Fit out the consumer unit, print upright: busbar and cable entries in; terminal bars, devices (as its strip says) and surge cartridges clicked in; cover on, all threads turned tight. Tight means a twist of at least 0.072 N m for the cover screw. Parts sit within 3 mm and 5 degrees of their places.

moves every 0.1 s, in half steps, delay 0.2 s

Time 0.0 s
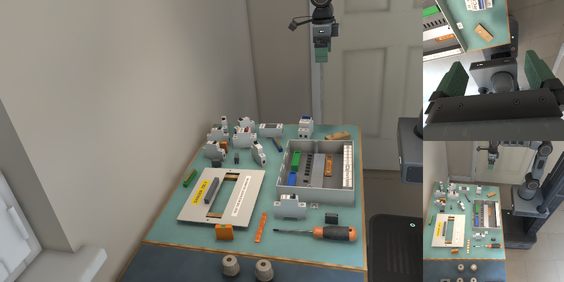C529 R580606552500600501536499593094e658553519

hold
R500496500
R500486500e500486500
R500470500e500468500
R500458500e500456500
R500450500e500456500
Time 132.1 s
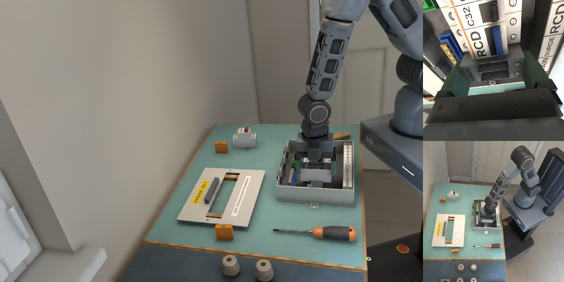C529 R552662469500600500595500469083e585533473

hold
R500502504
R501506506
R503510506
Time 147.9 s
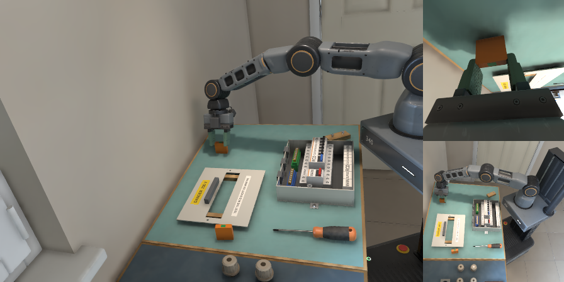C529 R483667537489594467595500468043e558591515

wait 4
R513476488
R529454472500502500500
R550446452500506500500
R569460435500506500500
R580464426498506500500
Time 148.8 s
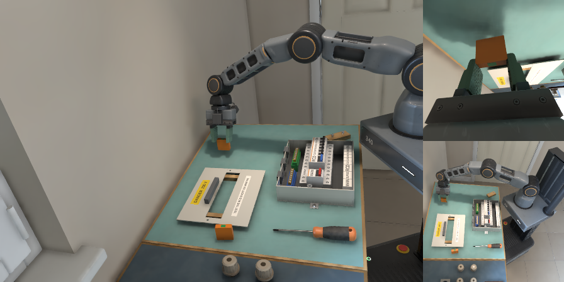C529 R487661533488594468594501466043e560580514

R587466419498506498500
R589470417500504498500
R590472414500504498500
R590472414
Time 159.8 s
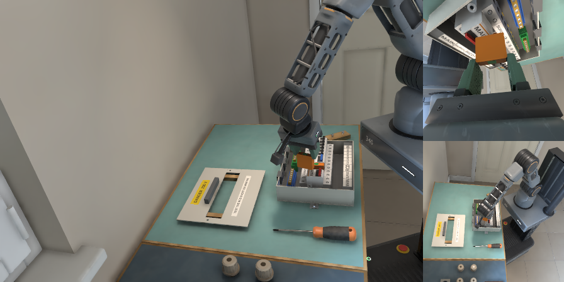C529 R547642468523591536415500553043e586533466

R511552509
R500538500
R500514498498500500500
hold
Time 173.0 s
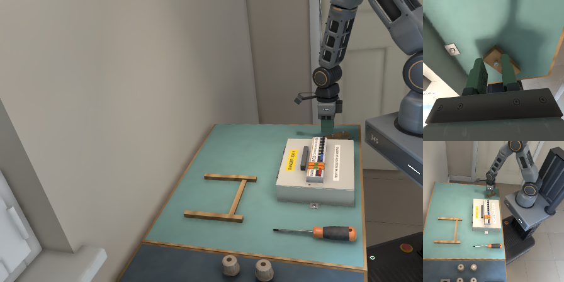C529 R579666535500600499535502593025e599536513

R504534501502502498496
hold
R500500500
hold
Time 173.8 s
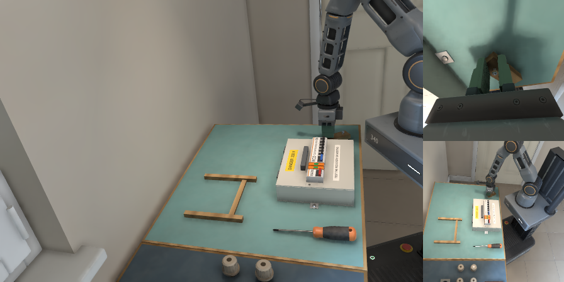C529 R579672535500600500536500593017e595540517

R500500500500500500496
hold
R500500500500500500497
hold
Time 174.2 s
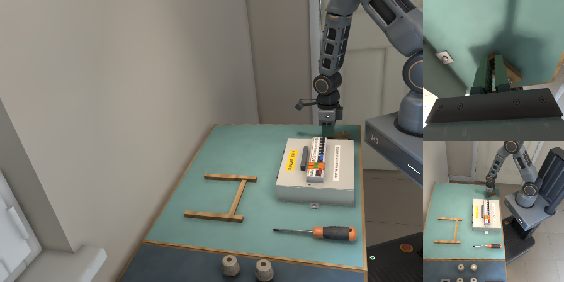C529 R579672535500600500536500593009e595541517

hold
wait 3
R500466500
R498432496500504500500
R490430485500530500500
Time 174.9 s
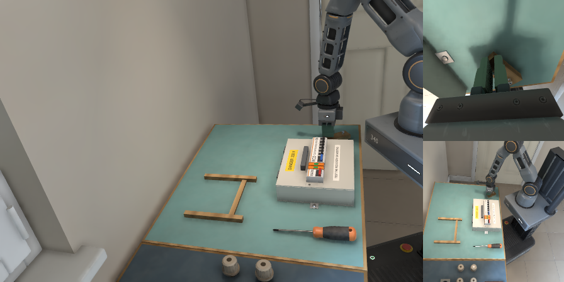C529 R579671535501600500536500593008e595541517

R481448474500558500500
R474464471500572500500
R474474469500576500500
R474484469500576500500
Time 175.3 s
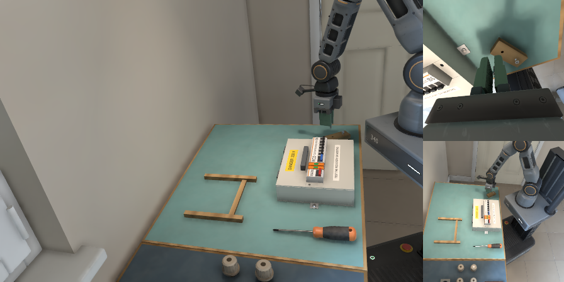C529 R576658532500600500561500579008e602532507

R472488469500576500500
R474490467500576500500
R474492467500576500500
R474496469500576500500
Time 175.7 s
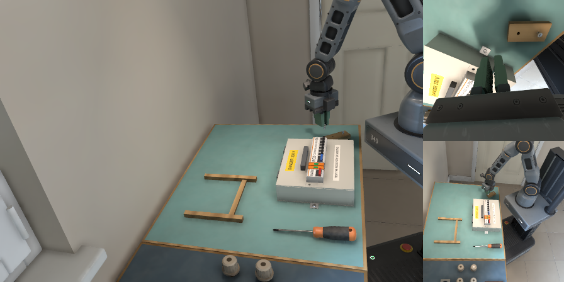C529 R571654525500600500594499535008e602529501

R476502471500572500500
R481514476500558500500
R486522484500540500500
R493516493500520502500
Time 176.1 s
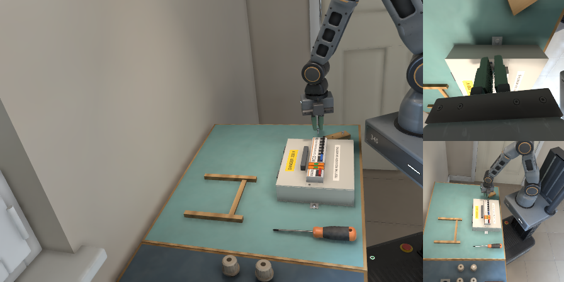C529 R566654518501600501598499482008e600529498

R498506498
hold
hold
hold
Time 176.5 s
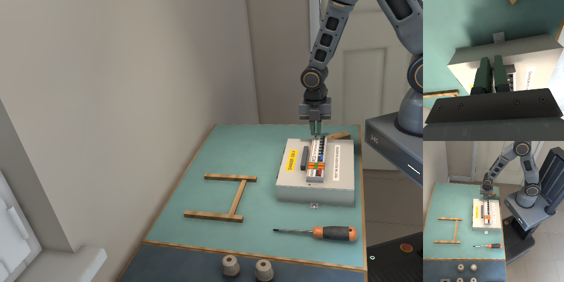C529 R564657517500600501595500469008e597531498

R502506500
R502514500
R502516500
R500514500
R500508500
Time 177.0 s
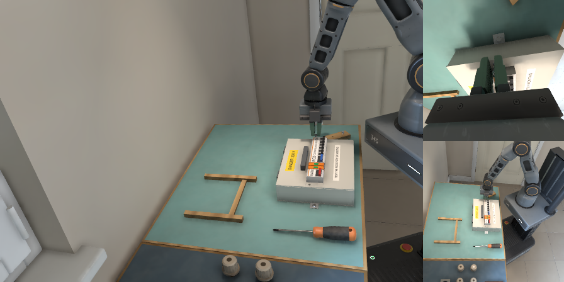C529 R564658517500600501595500470008e596532499

hold
hold
R500506500
R500512500
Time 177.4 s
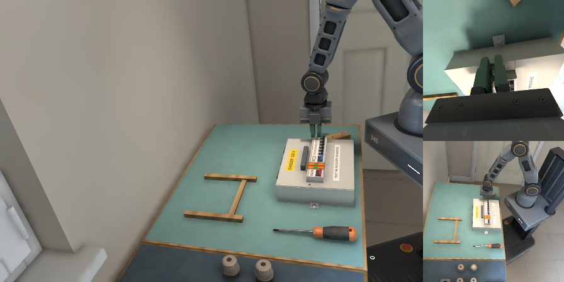C529 R564660517500600501595500470008e594533499

hold
R500502500
R500500500498500502500
hold
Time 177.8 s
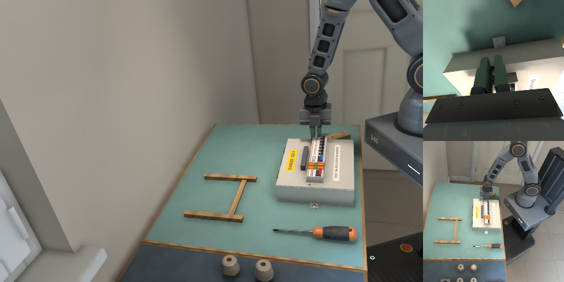C529 R564662517500600500595500470008e593534500

R500500500500500500500
hold
hold
R500500500500500500507
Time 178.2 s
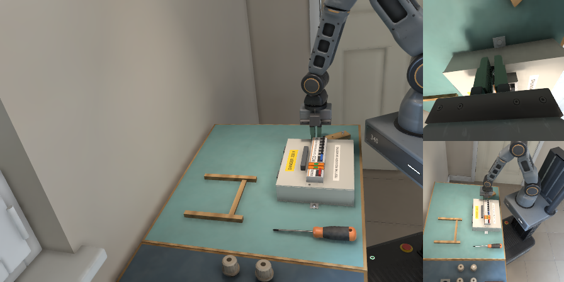C529 R564662517499600500595501470008e593534501

hold
hold
hold
hold
hold
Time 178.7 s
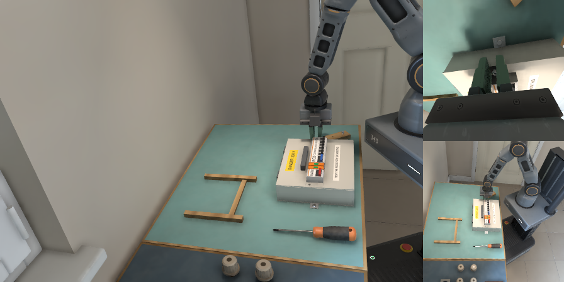C529 R564662517499600500595501470015e593534500

R500464500
R502432502500496500510
R516438512500474500500
R527468523500450500500
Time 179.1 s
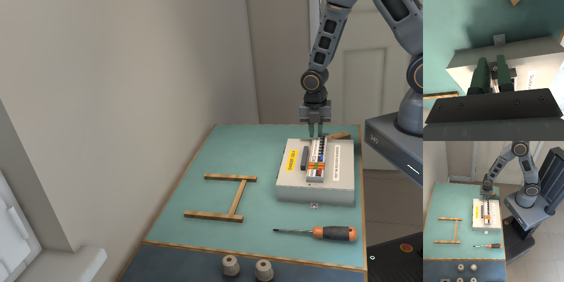C529 R564657517499600500595501470019e595532499

R536498532500434500500
R540516533500426500500
R543526535500424498500
R543530537500422498500
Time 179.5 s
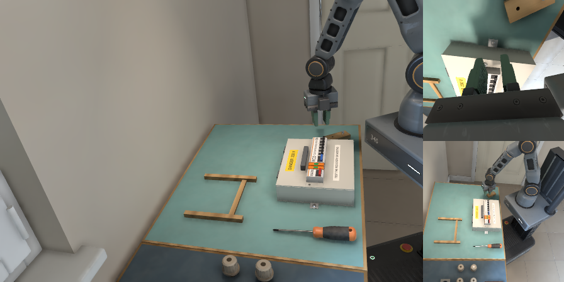C529 R571652522499600500600501507025e604528497

R543530537500422500500
R543532535502424500500
R543532535502424500500
R540532533500426500500
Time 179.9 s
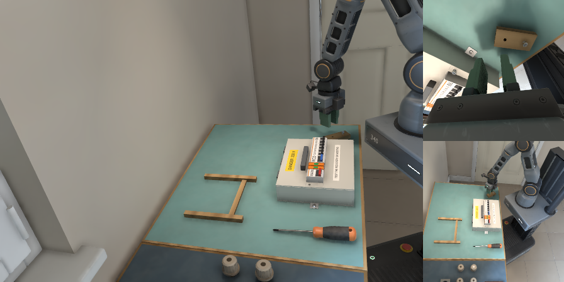C529 R580658530500600499580501560025e604530505

R534526528500440500500
R525520521502456500500
R513510510502474500500
hold
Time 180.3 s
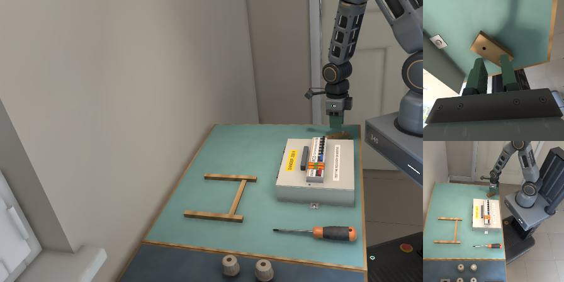C529 R588664536500600500543501590025e604534513

R500500500
hold
R500504500
R502526500
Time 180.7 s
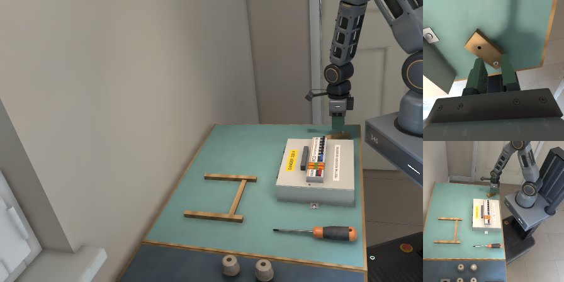C529 R589665537500600500536500593025e604535515

R504546501
R502536502
hold
hold
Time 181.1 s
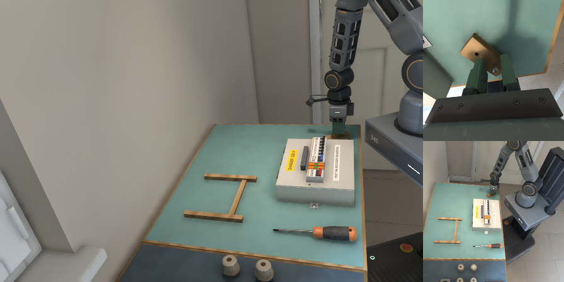C529 R589671537500600500536500593025e602539519

R500500500500500500496
hold
hold
R500500500500500500496
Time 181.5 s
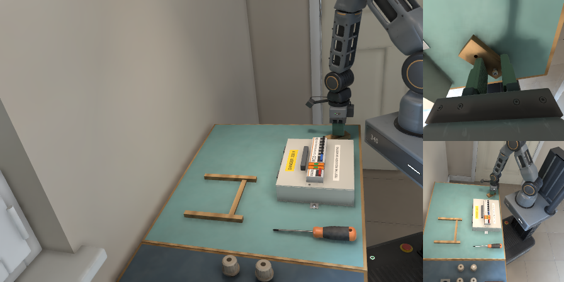C529 R589672537500600500536500593025e601540521

hold
R500500500500500500496
hold
R500500500500500500497
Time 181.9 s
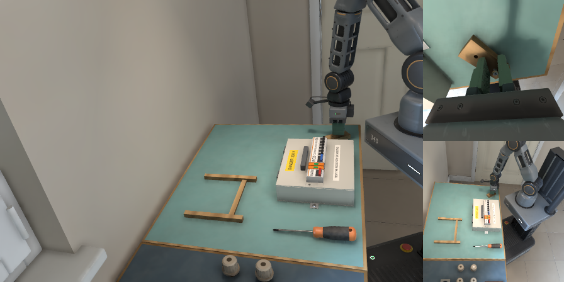C529 R589672537500600500536500593013e601540521

hold
R500500500500500500497
hold
hold
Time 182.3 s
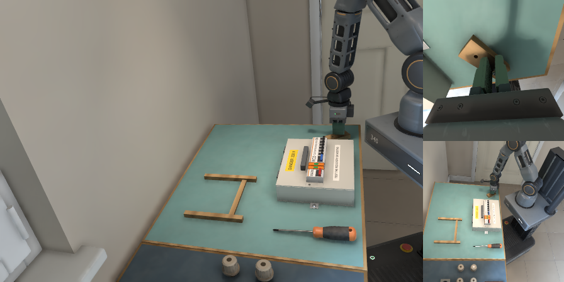C529 R589672537500600500536500593009e601540521

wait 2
R500464500
R498428498500498500500
R492404485500492500500
R484396468500484498500
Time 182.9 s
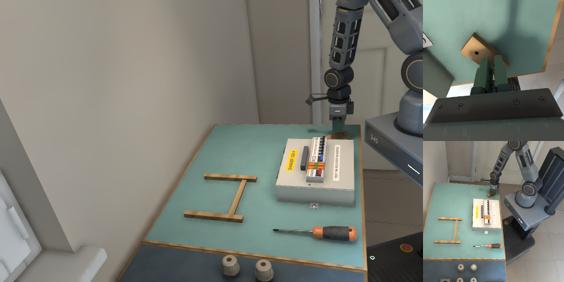C529 R589667538500600500536500593008e602538519

R471400445500470500500
R461414426498458500500
R453432413498446500500
R448442404498440500500
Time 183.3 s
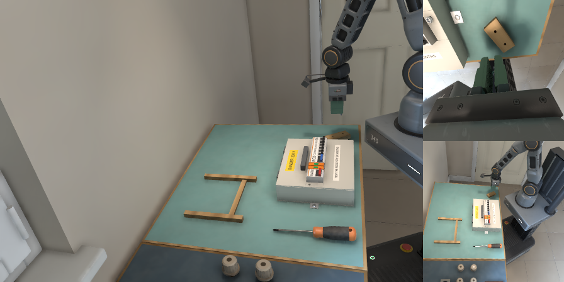C529 R585646529500600501521499598008e613525499

R447456398498436500500
R445464394498434500500
R443474394498434498500
R442482392498432500500
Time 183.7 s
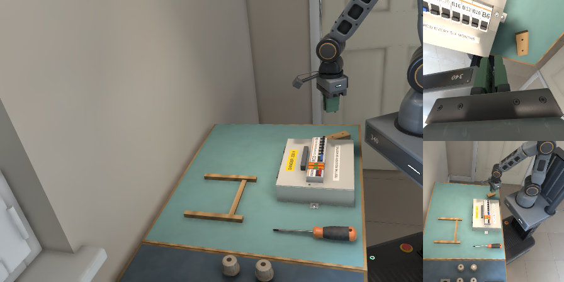C529 R574635509500600501477499597008e622521484

R442492390498434500500
R442498390498436500500
R442510390498440500500
R442520390498444500500
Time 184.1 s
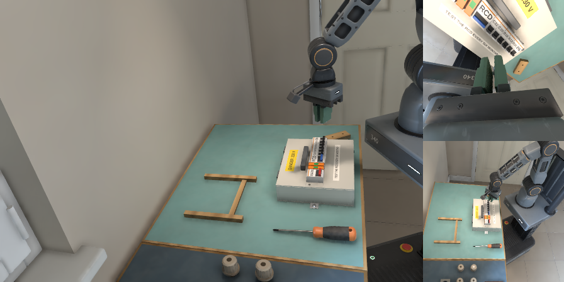C529 R561631487500600501435500576008e621521480

R445536394498450500500
R448552402498456500500
R458576419498464500500
R469590441498474500500
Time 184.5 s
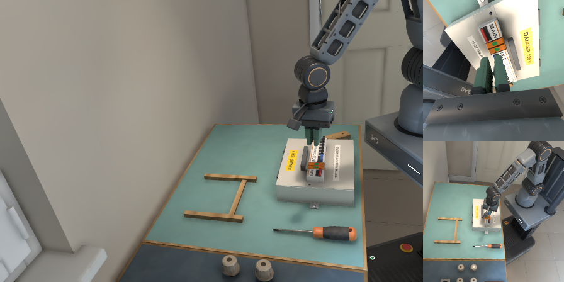C529 R549637464500600501411500546008e608524475

R484588466498486500500
R494570487
R500540498
hold
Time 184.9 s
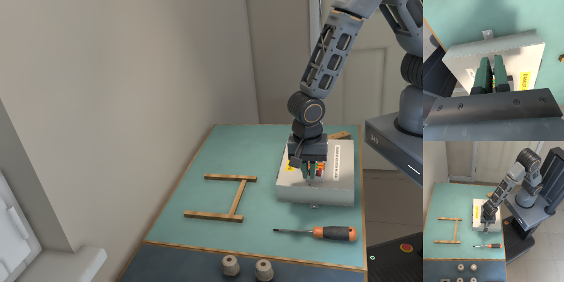C529 R544654454501600500405501531008e590533467

hold
hold
R498508500502498502500
R498516500
R498518498
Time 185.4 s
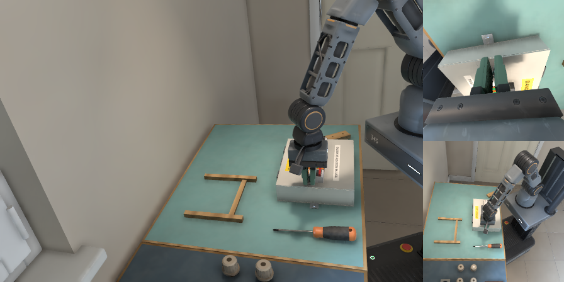C529 R544657454500600500405501531008e587535466

R500516500
hold
hold
hold
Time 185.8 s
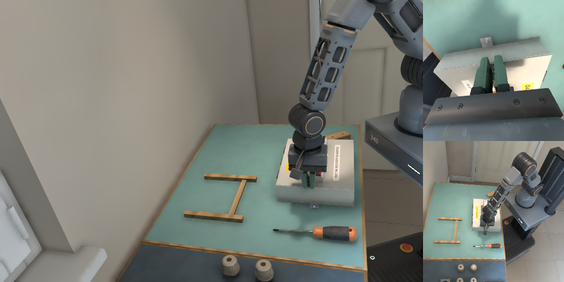C529 R543660453500600501405499530008e585537465

R500506500
R498512500
R498510500
hold
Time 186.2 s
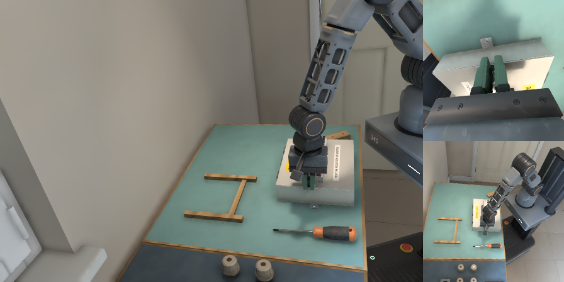C529 R544661454500600501405500530008e584537465

R500500500
hold
R500500500500500502507
hold
hold
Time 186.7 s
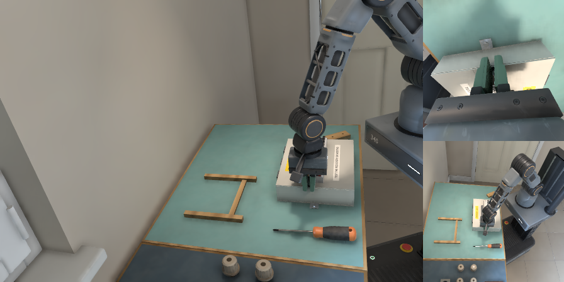C529 R543662454500600501405499530008e583538465

hold
hold
hold
hold
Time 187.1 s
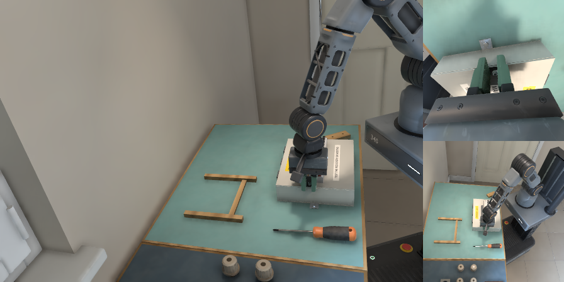C529 R543662454499600501405499530015e583538464

hold
R500464500
R501430496500504500539
R509436479500528500500
R515468460500552498500
R519500445500570498500
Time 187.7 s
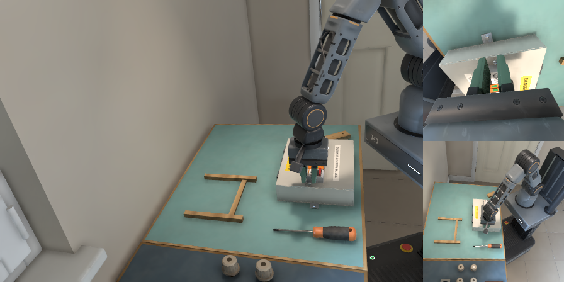C529 R544653453499600501406498534015e588534466

R523516441500576500500
R525526441500578500500
R523530441500580500500
R523530441498578500500
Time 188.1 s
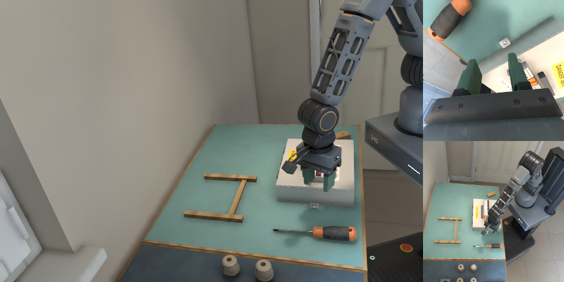C529 R548653441500600501434499575050e592533461

R523532441498578500500
R523532443498578500500
R521532443500576500500
R520526453500564500500
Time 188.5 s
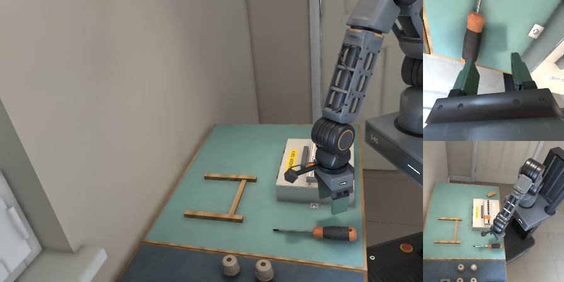C529 R553660428500600501486499599054e590537453

R514520466498548500500
R508510483498526500500
hold
R500500500
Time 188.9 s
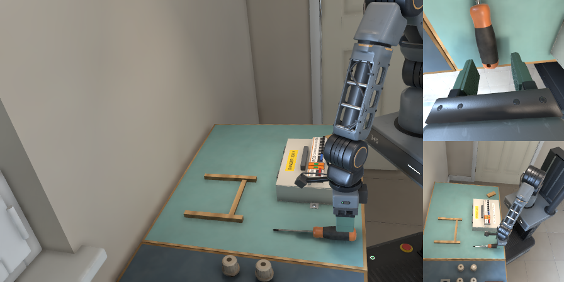C529 R557665420500600500528500596054e589541445

hold
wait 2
R501516494500502500500
R501532488500504498500
R501544490
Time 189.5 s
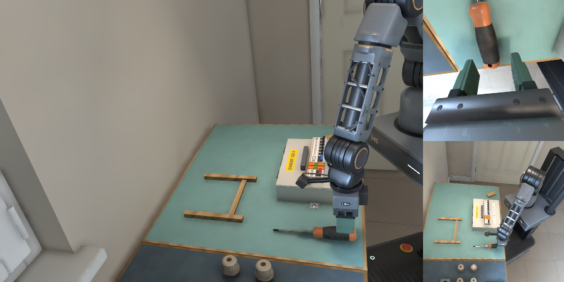C529 R557665419500600500529500596054e589542445

R500546496
R500530500
R500510500
hold
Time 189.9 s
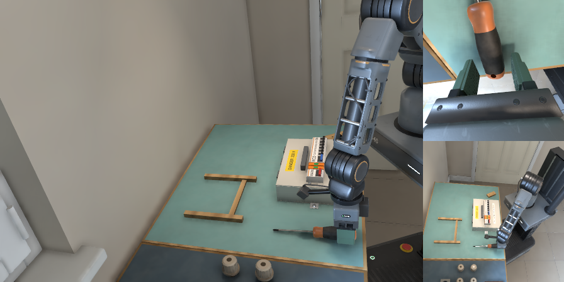C529 R557674418501600500531500595054e585548441

R500500502500500500460
R500500500500500500460
R500500500500500500460
hold
hold
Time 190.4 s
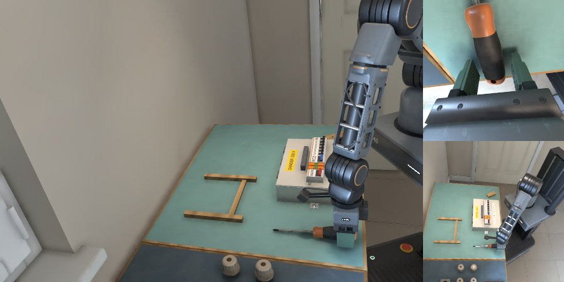C529 R557675417501600500531500595054e585548440

R500500500500500500460
R500500500500500500465
hold
hold
